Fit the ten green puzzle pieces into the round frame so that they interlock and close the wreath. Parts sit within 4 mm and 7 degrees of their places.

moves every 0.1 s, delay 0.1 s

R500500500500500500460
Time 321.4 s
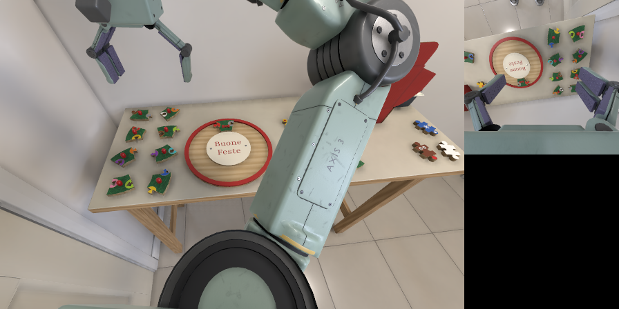C552 R459547329500600500400500506120e537529311

R499504499500500500460
R497512497500499500460
R493526493500497500460
R489540489500496500460
R486554485500494500460
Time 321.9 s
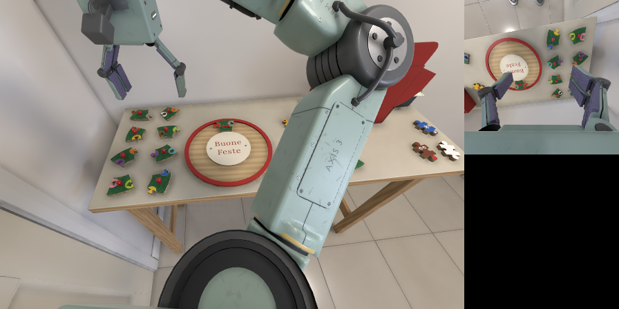C552 R456557326500600500400500503092e538533314

R484561483500493500460
R483563483500493500460e498522513
R482564483500494500460e496521513
R485556484499494501466e494520512
R488546487499495501500e494519511
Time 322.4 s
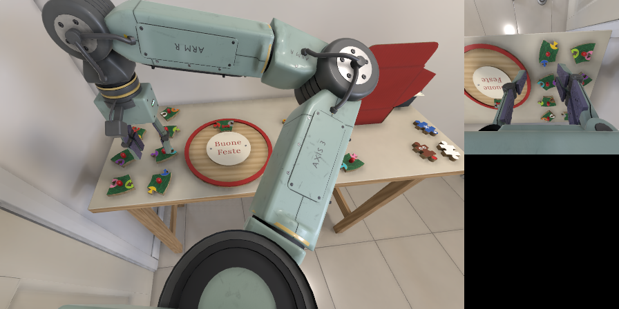C552 R448590317501600500400501491046e536545321

R492532492500497501500
R496521496
R498513499
R500507500
hold
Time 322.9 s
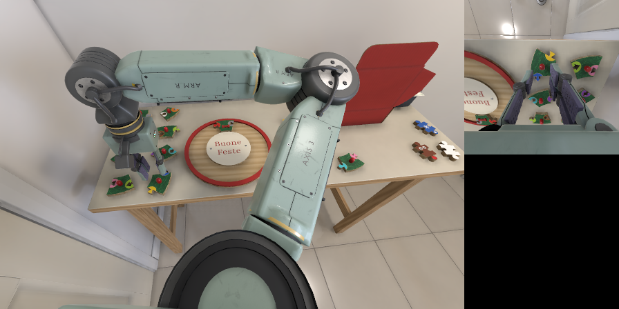C552 R446601315500600500401500488030e535550323

hold
R500501500
R500509499
R500518498
R500521498
R500520499
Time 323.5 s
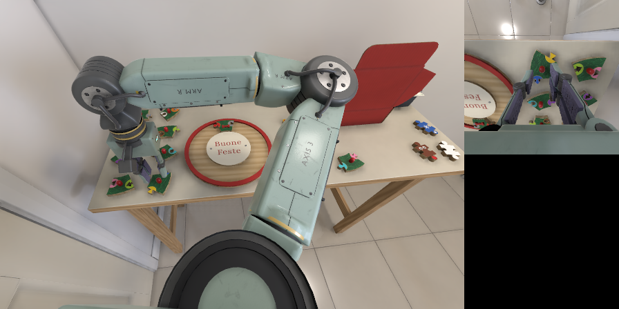C552 R446606315500600500401500488030e535552324

R500514500
R500509500500499500479
R500504500
R500502500500500500500
hold
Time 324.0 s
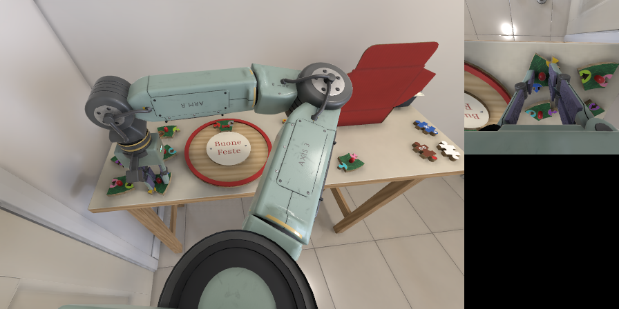C552 R446611315500600500401500487019e535554325

hold
hold
R500493500
R500485501500501500497
R501476503500505500500
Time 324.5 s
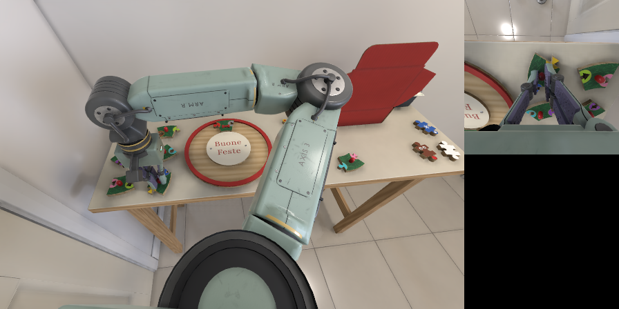C552 R446609315500600500401500488011e535553324

R503473505500512500500
R506480509500523500500
R509490514500534500500
R511497518500543500500
R512499520500549500500e511496492
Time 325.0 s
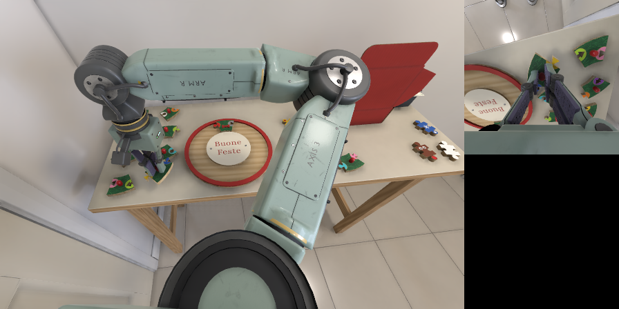C552 R448600319500600500404500527010e540545319

R512500520500550500500e510499493
R512501520500550500500e510497492
R513500521500551500500e509502495
R513500521500551500500e509499494
R512500521500550500500e508501495
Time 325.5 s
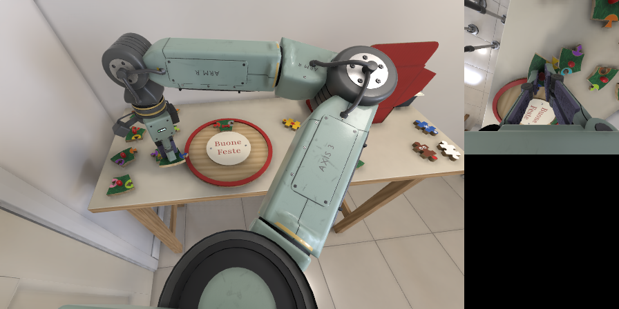C552 R455600330500600500463500593010e545545316

R512500520501550500500e506502496
R512500521500551500500e507497494
R513500521500552500500e506502497
R513500521500551500500e505502497
R512500520500549500500e504496495
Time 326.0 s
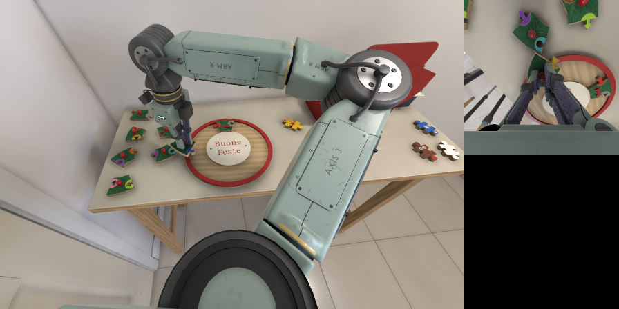C552 R462600342499600500560501580010e548546314

R512499521501550499500e503501498
R512500519501549499500e503503499
R511501518500546500500
R510500516500540500500
R507502512500528500500e502502500
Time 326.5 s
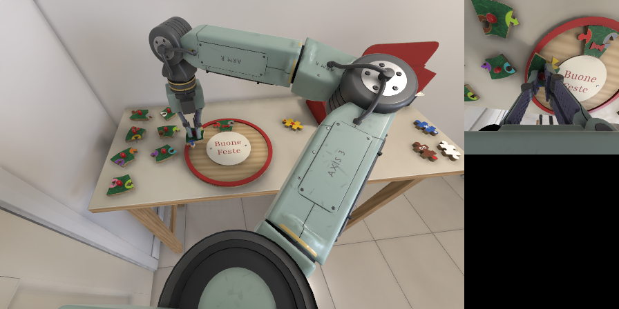C552 R468600351500600500599500514010e549544312

R504506508501518500500e502514505
R502512503501509500500e503516505
R501514500
R500510500500500500500
R500505500
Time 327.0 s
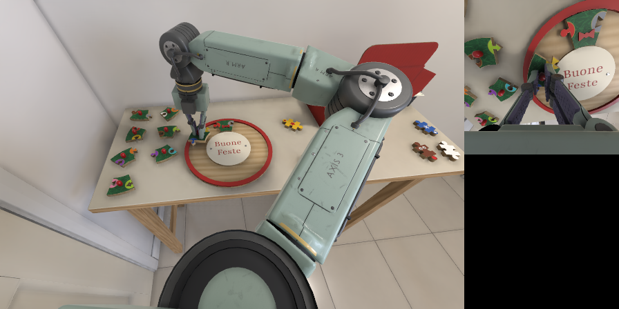C552 R470605354500600500600500491010e550550314

hold
R500500500
hold
hold
R500501500500498500500
R500503501500497500500
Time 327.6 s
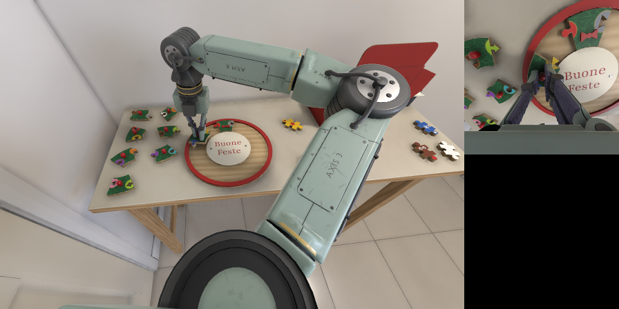C552 R470606354500600500600500491010e550550314

R500506501
R500507500
R500507499
R500507500
hold
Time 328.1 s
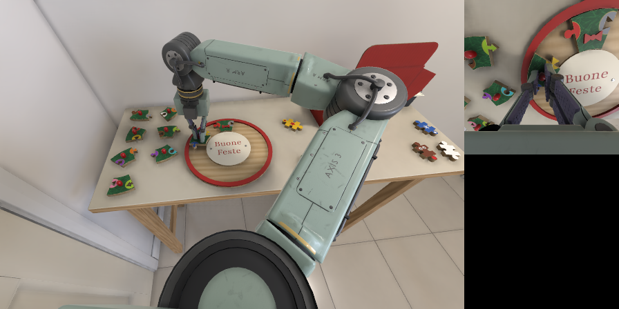C552 R470609354500600500600500494010e551551314

hold
hold
R500500500500500500509
hold
hold
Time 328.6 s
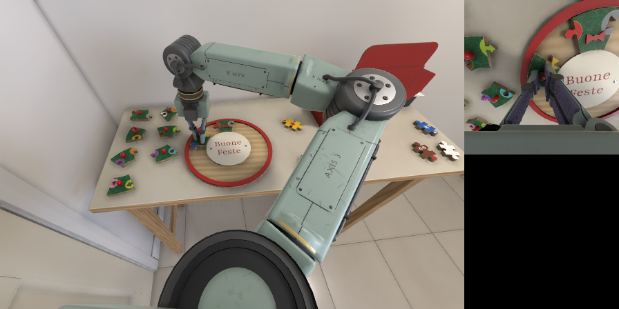C552 R470610354500600500600500494014e551552314

hold
R500499500500500500511
R500494500
R500487499
R496480498500503500500
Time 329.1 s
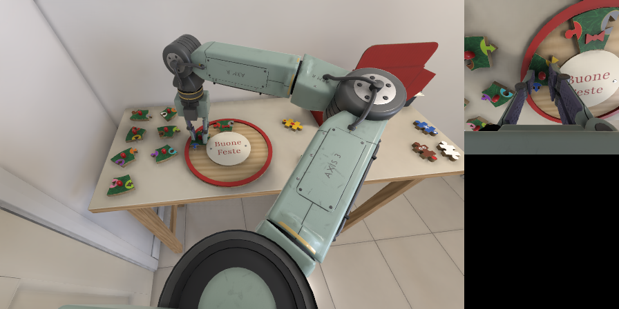C552 R470608354500600500600500494031e550550314

R489477495500508500500
R478484489500518500500
R467492484499527500500e479493512
R457497479499534500500e472499518
R454500478500536500500e467502520
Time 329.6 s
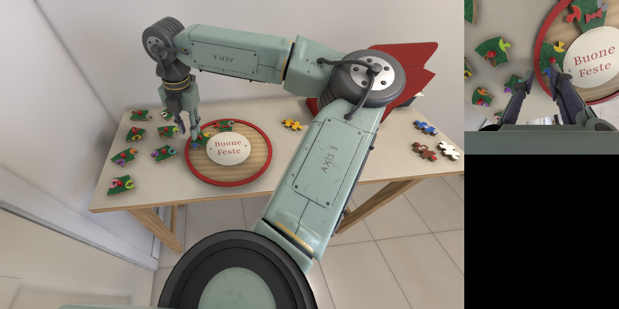C552 R459600349500600500593500464031e541545318

R459501480500532500500e471503517
R470502485500525500500e478502512
R484505492500515501500
R493508496500506501500
R498507499
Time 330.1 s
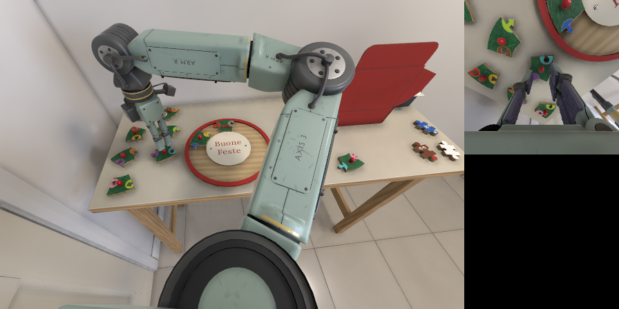C552 R443602341500600500569500428031e531546324

R500504500500500500500
hold
hold
hold
R500507501
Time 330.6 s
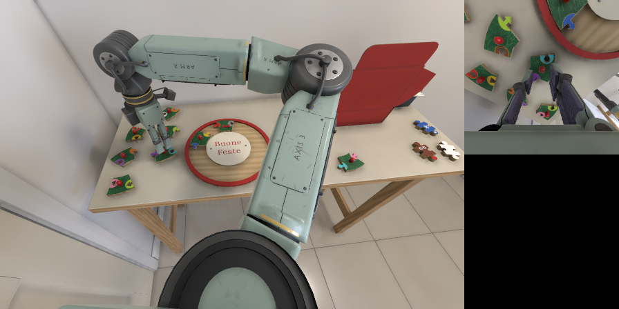C552 R443603341500600500569500427031e531546324

R501514501
R501517500
R500515500
R500511500
R500506500500500500479
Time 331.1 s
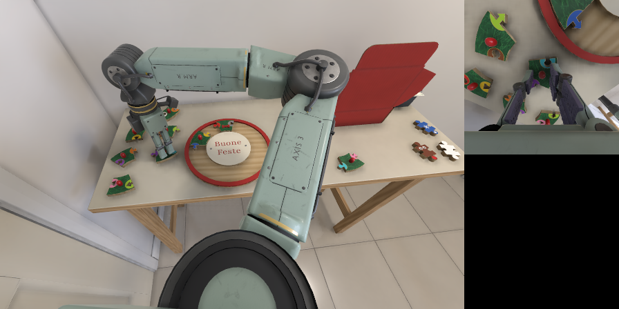C552 R443610341500600500569500427031e532549325

R500503500
hold
hold
hold
hold
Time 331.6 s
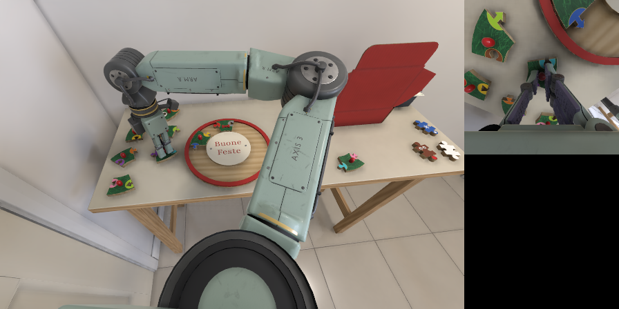C552 R443611341500600500569500427011e532549325

hold
R500500500500500500497
hold
hold
R500492500
R502484499
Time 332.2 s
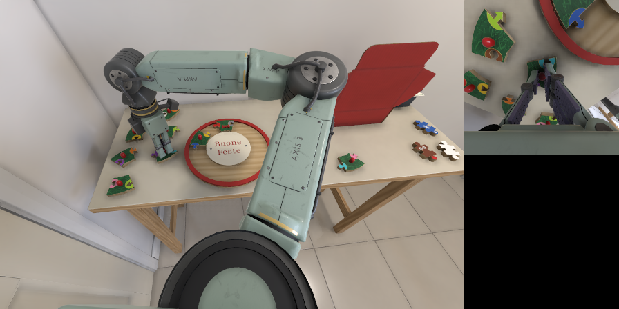C552 R443611341500600500569500427010e532549325

R508475497500501500500
R517473495500502500500
R533480491500503500500
R549491486500504500500e545501473
R561498483500505500500e554507465
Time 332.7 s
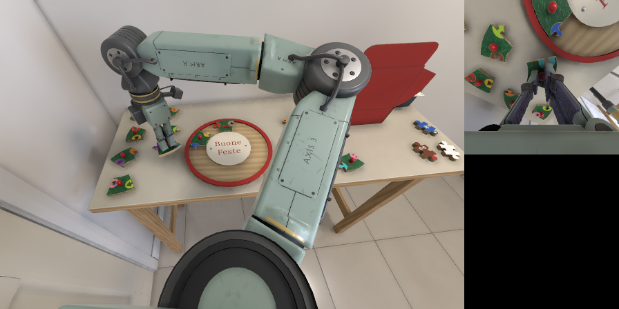C552 R453600338500600500566500425010e544545316

R565500481499506500500e557509457
R567500480499506500500e555510450
R568501479499506499500e552514445
R564501481499505499500
R556501484499505499500
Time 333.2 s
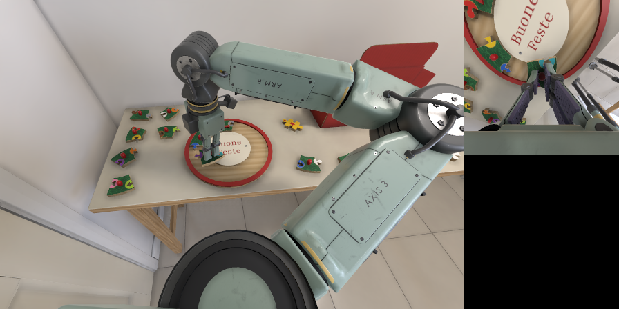C552 R487600328499600500558501419010e572551289

R540503488499504499500
R525507492
R512512497
R505515500
R501511500
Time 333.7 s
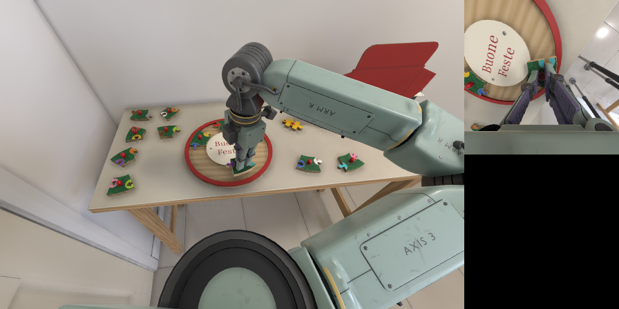C552 R503603324500600500555500416010e579556277

R500505500
hold
hold
hold
R499501500500503500500
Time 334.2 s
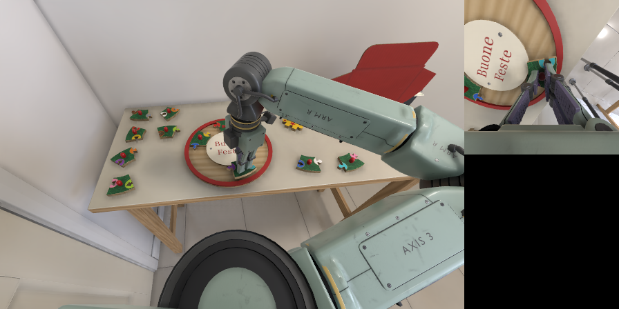C552 R503606324500600500555500416010e579557277

R499502500500506500500
R500503500500505500500
R501503499500503500500
R500505499
R500507500
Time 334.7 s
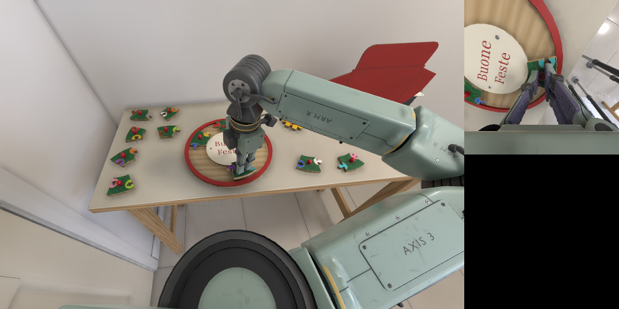C552 R503607324500600500549500413010e579556277

R500508500
R500507500
hold
hold
R500501500500500500509
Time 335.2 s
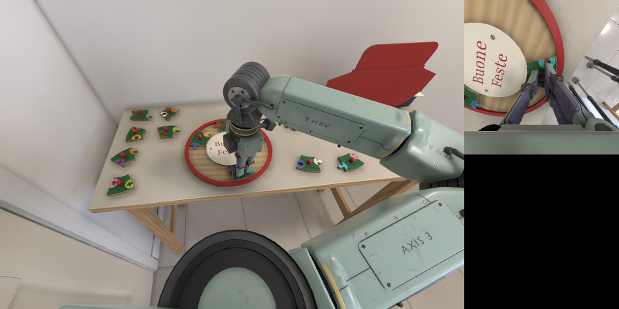C552 R503610324500600500549500413010e580557277

hold
hold
hold
R500500501500500500511
R500494501e500501501
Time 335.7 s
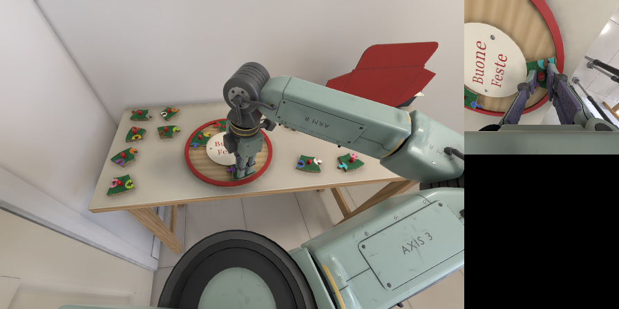C552 R503610324500600500549500413023e580557277

R501486500
R507478500500503500500
R517476501500506500500
R534484504500511500500
R549494505500516500500e510495458
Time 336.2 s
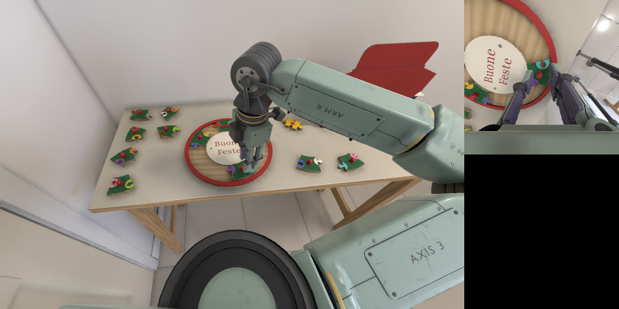C552 R510600324500600500541500409031e581555270

R560499505500520500500e509492449
R566499506500521500500e506494452
R569500506500522500500e505503459
R570501506500523499500e503505468
R570501506500523499500
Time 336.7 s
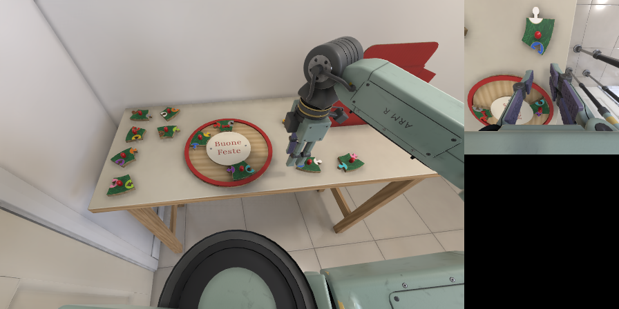C552 R544600327499600500503500400031e584555247

R570500507500523499500
R569500507500523499500
R565500507500521499500
R555500505500518499500
R540501504500513499500
